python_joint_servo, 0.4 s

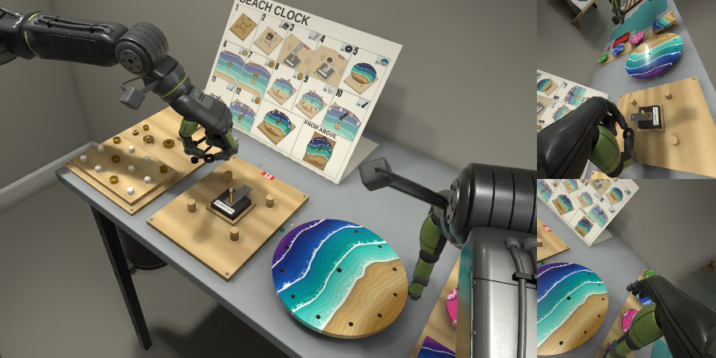R joints 97 51 -78 87 85 -71 13, 578 -242 155, -1 0 -100, 91 41 -1, 96, tips 15 -12 123, 21 106 124, 4 106 125, -13 107 122, -28 104 102. L joints 98 54 -90 109 89 -57 12, 487 150 89, 0 -1 -100, -70 71 0, 8, tips 18 -30 107, 18 -61 108, 7 -45 65, -10 -42 58, -21 -41 52. Torso joints 336. Base. Camera 204 -349 571, 48 56 -68, 79 -61 6
right.servo_j([1.685, 0.887, -1.365, 1.525, 1.489, -1.243, 0.233])
right.gripper.move(0.096)
right.move_thumb(0.015, -0.012, 0.123)
right.move_index(0.021, 0.106, 0.124)
right.move_middle(0.004, 0.106, 0.125)
right.move_ring(-0.013, 0.107, 0.122)
right.move_little(-0.028, 0.104, 0.102)
left.servo_j([1.702, 0.947, -1.578, 1.910, 1.552, -0.997, 0.207])
left.gripper.move(0.008)
left.move_thumb(0.018, -0.030, 0.107)
left.move_index(0.018, -0.061, 0.108)
left.move_middle(0.007, -0.045, 0.065)
left.move_ring(-0.010, -0.042, 0.058)
left.move_little(-0.021, -0.041, 0.052)
torso.move(0.336)
base.move(0.000, 0.000, 0.000)

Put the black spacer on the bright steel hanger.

right.servo_j([1.685, 0.888, -1.365, 1.528, 1.489, -1.243, 0.235])
left.servo_j([1.682, 0.788, -1.580, 1.876, 1.451, -0.989, 0.359])
left.gripper.move(0.000)
left.move_thumb(0.018, -0.033, 0.105)
left.move_index(0.018, -0.056, 0.107)
left.move_middle(0.007, -0.044, 0.065)
left.move_little(-0.021, -0.041, 0.053)
